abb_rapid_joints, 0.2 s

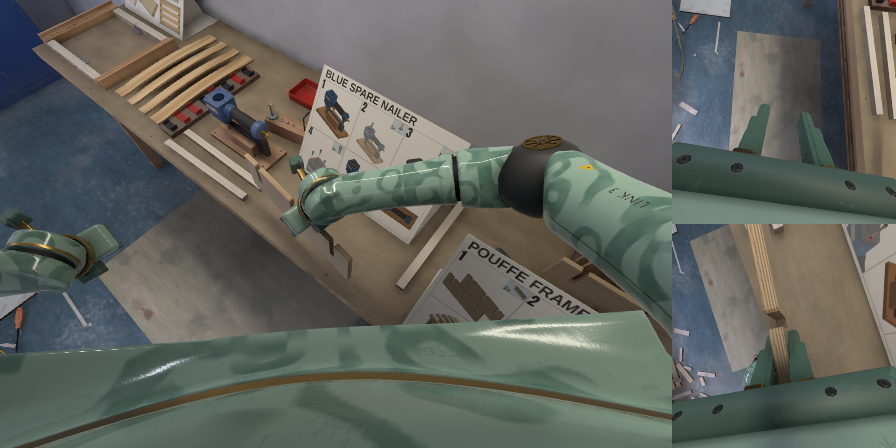R joints 60 9 -104 79 54 -59 -110, 422 33 172, 36 28 -89, 62 -79 0, 12. L joints 66 75 -115 120 35 -73 -44, 340 410 238, 47 33 -82, 58 -81 0, 33. Torso joints 578. Base. Head -4 62. Camera 65 -30 780, 48 -2 -88, -7 -100 -2
T_ROB_R: MoveAbsJ [59.9,8.6,-104.4,79.2,54.5,-58.9,-110.3], vmax, fine, tool0;
T_ROB_R: g_MoveTo 11.9;
T_ROB_L: MoveAbsJ [66.1,74.8,-115.1,119.7,35.1,-73.0,-43.7], vmax, fine, tool0;
T_ROB_L: g_MoveTo 33.3;
Set_torso [578.2];
Set_base [0.0,0.0,0.0];
Set_head [-3.8,61.6];

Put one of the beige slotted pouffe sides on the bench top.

T_ROB_R: MoveAbsJ [57.3,2.5,-107.1,67.1,54.3,-48.9,-121.3], vmax, fine, tool0;
T_ROB_R: g_MoveTo 0.5;
T_ROB_L: MoveAbsJ [66.1,74.8,-115.1,119.7,35.0,-73.0,-43.6], vmax, fine, tool0;
Set_base [0.0,-0.1,0.0];
